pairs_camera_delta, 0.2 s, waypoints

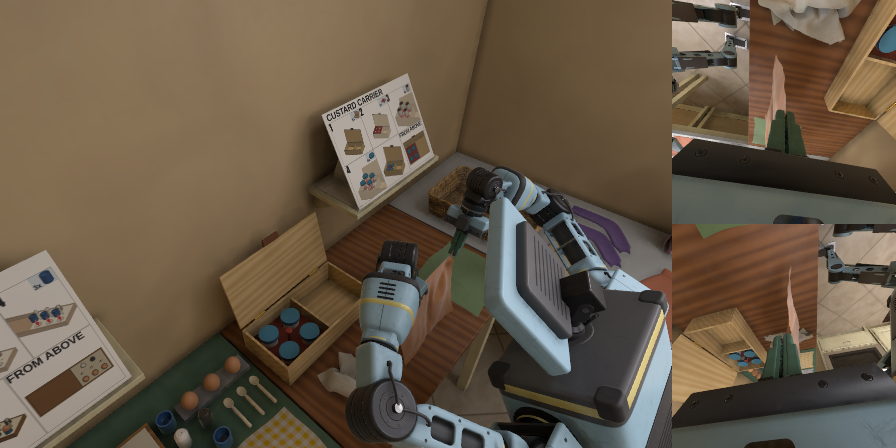R 336 76 1202, -28 89 37, 74 44 -50, 2. L 170 193 1058, 17 59 79, -74 -45 50, 2. Base. Camera 1141, 0 -76 -65

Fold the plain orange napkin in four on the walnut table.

R: position x=-3 y=-1 z=+4 rotation rx=-0.2 ry=+0.1 rz=-0.3 grip=-2 | L: position x=-4 y=+0 z=+3 rotation rx=-0.5 ry=+0.3 rz=-0.4 grip=-2 | base forward=+3 left=+0 turn_left=+0.0
